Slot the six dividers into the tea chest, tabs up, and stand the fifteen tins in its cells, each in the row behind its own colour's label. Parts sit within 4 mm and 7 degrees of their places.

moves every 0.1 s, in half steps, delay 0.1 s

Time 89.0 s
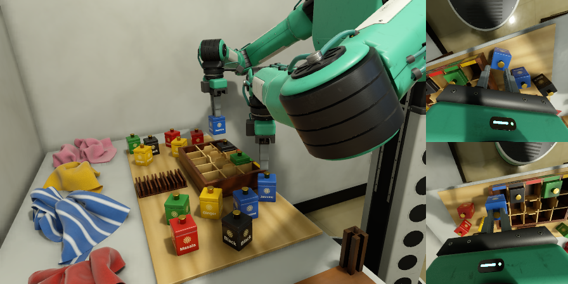C521 R502565479500600500538500407015e533528566 L531582409500600500486500401032e537518317

R506506490 L506508487500506500500
L505508496
R502502501 L503506499
hold
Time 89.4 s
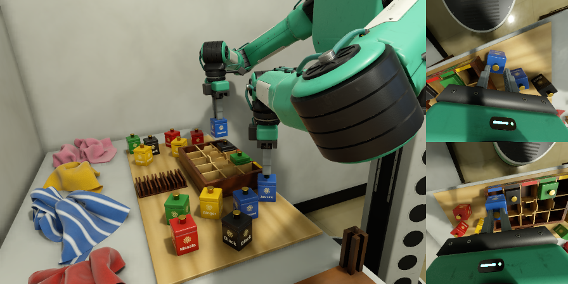C521 R503567478500600500538500407015e532527565 L532584407500600500483500401032e539518315

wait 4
L502498501
hold
L502498501
hold
hold
R503508499 L502508504
R503520499 L502518504
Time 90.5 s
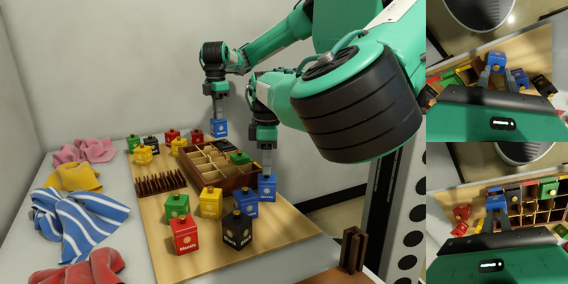C521 R503567478500600500538500407015e533528565 L532585407500600500483500401032e539518316

R503534499 L502520504
R503542499 L502516501
R503546499 L503512499
R503546499 L503508499500500500468
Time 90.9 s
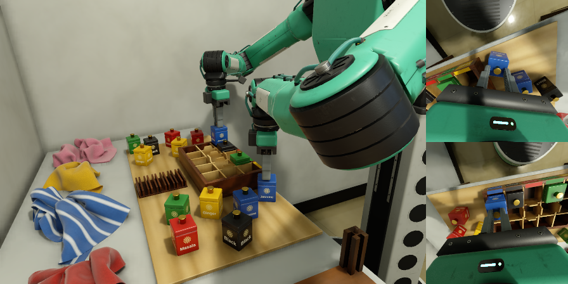C521 R503575478500600500538500407015e534530565 L532588408500600500483500401032e539520317

R503544499 L503504499
R502540501
R502530501
R502520501502500501517
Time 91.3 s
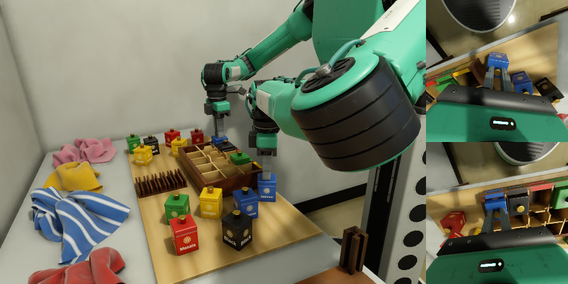C521 R503585478500600500538500407015e537534565 L532589408500600500483500401015e539521317

R503510499
L502494501
L503470499
L500442500e486468496
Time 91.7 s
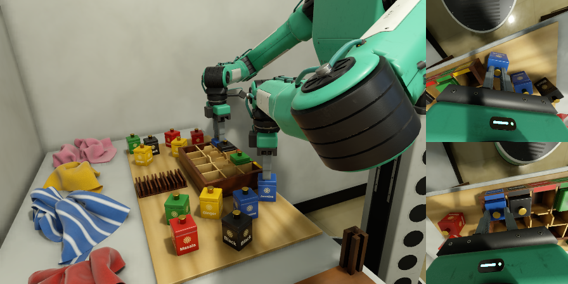C521 R503586478500600500538500407032e537534565 L532587408500600500484500401015e539520316

R503500499 L499416502e481456497
R503496499 L495404508500498500500e475454505
R502478501 L484418528500492500500e464464527
R495464504500498500500 L469440552498488499500
